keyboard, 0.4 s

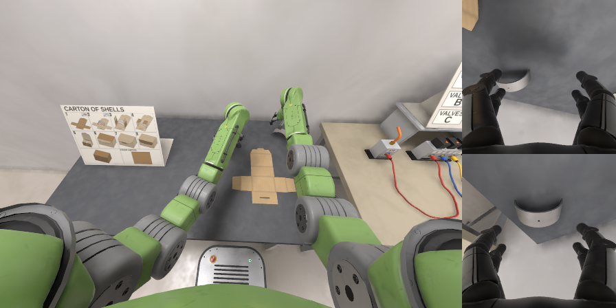R 300 617 644, 20 92 33, -86 0 52, 122, tips 18 -69 147, 18 69 146, -18 69 146, -18 -69 147. L -18 617 534, -15 93 33, -91 0 -41, 121, tips 18 69 146, 18 -68 147, -18 -68 147, -18 69 146. Base. Head 2 54. Camera 700, 0 81 58, 100 0 0

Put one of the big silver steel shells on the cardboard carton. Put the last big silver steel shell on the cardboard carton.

R> x1 L> d25 f2 w56 i3 q2 j1 x1
